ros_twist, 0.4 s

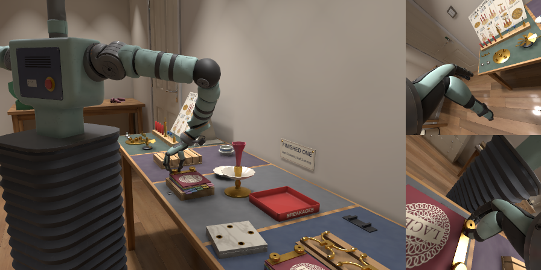R 206 -339 866, -1 0 -100, -64 77 0, 17, tips 11 24 104, 17 54 106, 3 54 105. L 378 413 1105, 0 0 -100, -100 0 0, 81, tips 13 10 103, 18 -89 104, 3 -90 105. Base. Camera -793 -1026 1289, 85 48 -23, 49 -87 0

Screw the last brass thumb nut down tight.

right_twist: {linear: {x: 0.001, y: 0.000, z: 0.000}, angular: {x: 0.00, y: -0.01, z: -1.95}}
right_gripper: {position: 0.002}
right_thumb: {thumb_x: 0.004, thumb_y: 0.002, thumb_z: -0.001}
right_index: {index_x: 0.001, index_y: -0.002, index_z: -0.002}
right_middle: {middle_x: 0.002, middle_y: -0.003, middle_z: -0.002}
left_twist: {linear: {x: -0.001, y: 0.000, z: 0.000}, angular: {x: 0.00, y: 0.00, z: 0.00}}
left_gripper: {position: 0.081}
left_thumb: {thumb_x: 0.000, thumb_y: 0.000, thumb_z: 0.000}
left_index: {index_x: 0.000, index_y: 0.000, index_z: 0.000}
left_middle: {middle_x: 0.000, middle_y: 0.000, middle_z: 0.000}
cmd_vel: {linear: {x: 0.000, y: 0.000}, angular: {z: 0.000}}
